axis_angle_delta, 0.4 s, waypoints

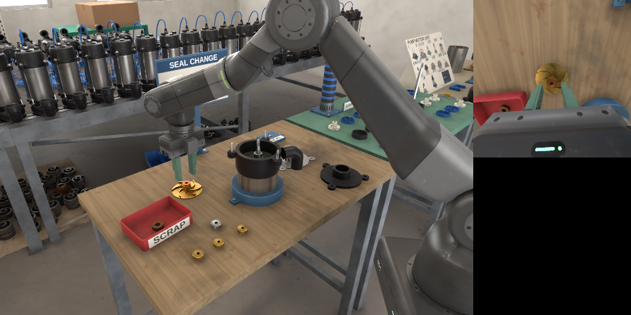R 654 -254 57, 0 1 -100, -60 -80 0, 36. Camera 400 492 534, 13 -86 -49, -99 -15 -1

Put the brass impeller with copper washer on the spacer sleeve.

position: 0.0 0.1 -3.2; rotation: -0.22 -0.92 0.32 0.1
